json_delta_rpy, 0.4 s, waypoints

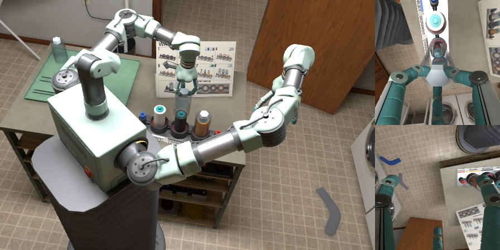R 599 -286 435, 0 0 -100, 0 100 0, 142, tips 0 -82 147, 71 41 147, -71 41 147. L 482 80 297, -1 -1 -100, 51 86 -1, 29, tips 0 22 145, 20 -12 146, -20 -11 146. Base. Camera -267 -609 1321, 48 41 -78, 73 -68 9

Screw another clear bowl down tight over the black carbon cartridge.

{"right": {"position": {"x": 0.1, "y": 0.3, "z": 0.0}, "rotation": {"roll": -0.1, "pitch": 0.0, "yaw": 0.0}}, "left": {"position": {"x": 0.0, "y": 0.8, "z": -68.9}, "rotation": {"roll": -0.3, "pitch": 0.0, "yaw": 0.0}, "grip": 0.10, "thumb": {"thumb_x": 0.0, "thumb_y": -27.2, "thumb_z": -15.7}, "index": {"index_x": -36.8, "index_y": 20.3, "index_z": -28.0}, "middle": {"middle_x": 36.1, "middle_y": 20.6, "middle_z": -27.5}}, "base": {"forward": 0.1, "left": 0.0, "turn_left": 0.0}}
